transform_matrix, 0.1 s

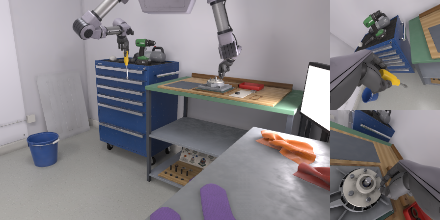R 443 -307 946, 0 7 -100, 90 43 3, 0, tips 14 38 124, 21 55 125, 5 45 65, -12 43 57, -28 39 52. L 321 361 1088, 0 0 -100, -98 -17 0, 20, tips 15 -28 124, 22 -63 125, 5 -62 125, -12 -43 56, -28 -40 50. Base. Camera -1446 -301 1243, 94 20 -29, 21 -98 1
right matrix: -0.430 0.903 -0.004 0.443 0.900 0.429 0.072 -0.307 0.067 0.027 -0.997 0.946; gripper: 0.000; thumb: 0.014 0.038 0.124; index: 0.021 0.055 0.125; middle: 0.005 0.045 0.065; ring: -0.012 0.043 0.057; little: -0.028 0.039 0.052
left matrix: 0.175 -0.985 -0.001 0.321 -0.985 -0.175 0.000 0.361 0.000 0.001 -1.000 1.088; gripper: 0.020; thumb: 0.015 -0.028 0.124; index: 0.022 -0.063 0.125; middle: 0.005 -0.062 0.125; ring: -0.012 -0.043 0.056; little: -0.028 -0.040 0.050
base: 0.000 0.000 0.000

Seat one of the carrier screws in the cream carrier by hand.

right matrix: -0.430 0.903 -0.003 0.441 0.900 0.429 0.072 -0.307 0.066 0.028 -0.997 0.946; thumb: 0.016 0.044 0.122; index: 0.021 0.049 0.123; little: -0.027 0.039 0.053
left gripper: 0.006; thumb: 0.020 -0.066 0.107; index: 0.020 -0.041 0.116; middle: 0.005 -0.046 0.117
